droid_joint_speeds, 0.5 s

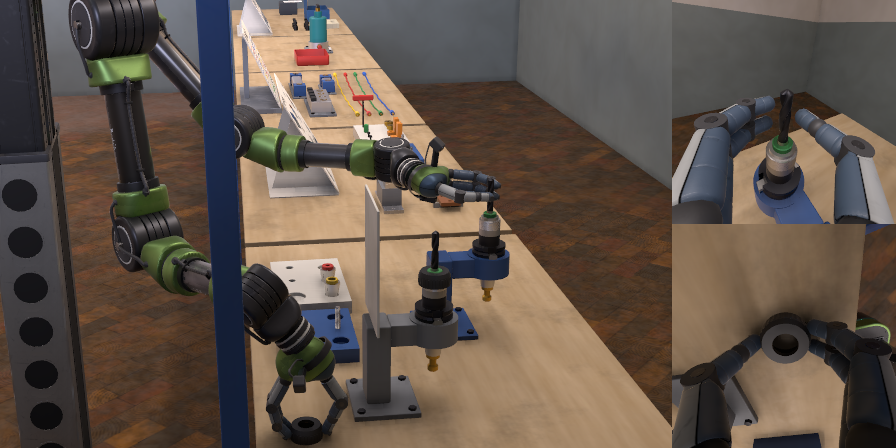R joints 62 4 94 32 -73 125, 341 -594 820, 0 0 -100, -98 17 0, 46, tips 0 -31 145, 12 31 146, -12 32 146. L joints -29 36 55 82 -47 8, 743 -251 1069, 82 -57 -10, -57 -82 -2, 22, tips 0 20 145, 12 -18 146, -12 -19 147. Torso joints 667. Base. Camera 152 -1965 1640, 16 93 -33, 98 -18 -1

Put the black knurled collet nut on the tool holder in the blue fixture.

[0.00, 0.00, 0.00, 0.00, 0.00, 0.00, 0.78, 0.000, 0.020, -0.006, 0.000, -0.018, -0.005, 0.000, -0.019, -0.004, 0.01, -0.13, 0.23, -0.09, -0.03, 0.13, 0.81, 0.000, 0.000, 0.000, 0.000, -0.003, 0.000, 0.000, 0.000, 0.000, 0.000, 0.000, 0.000, 0.000]
